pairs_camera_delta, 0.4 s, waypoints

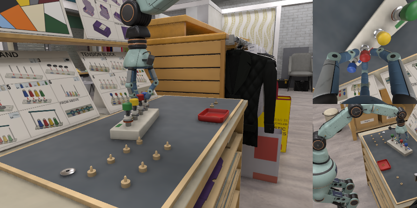R -54 -27 693, 3 98 21, -100 2 4, 31, tips 0 -24 146, 20 12 146, -20 11 146. Base. Camera 221, -4 -98 -21

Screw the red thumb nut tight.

position x=+0 y=+0 z=+0 rotation rx=-1.8 ry=-51.9 rz=-11.3 grip=-9 thumb thumb_x=+0 thumb_y=+4 thumb_z=+1 index index_x=-4 index_y=-2 index_z=+0 middle middle_x=+4 middle_y=-2 middle_z=+0 | base forward=-1 left=+0 turn_left=+0.0
